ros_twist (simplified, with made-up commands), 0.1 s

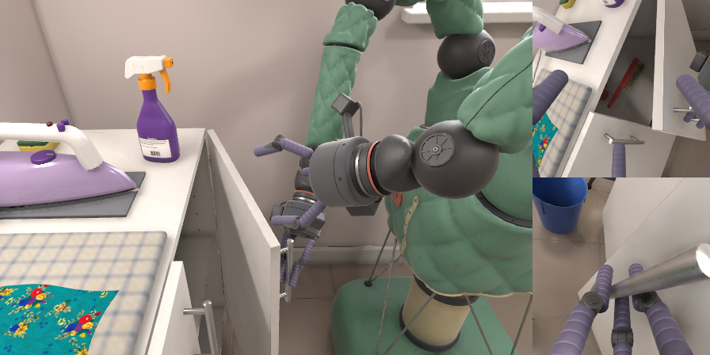R 463 193 662, 32 72 -61, 67 29 69, 19. L 479 228 915, 67 -56 -49, -71 -68 -19, 102. Camera 503 668 1223, -1 -83 -56, -100 2 -1

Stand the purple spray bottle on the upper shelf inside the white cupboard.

right_twist: {linear: {x: -0.176, y: -0.113, z: 0.000}, angular: {x: 0.00, y: 0.00, z: 0.32}}
right_gripper: {position: 0.000}
left_twist: {linear: {x: 0.137, y: -0.129, z: 0.071}, angular: {x: 0.07, y: 0.00, z: -0.48}}
left_gripper: {position: 0.102}
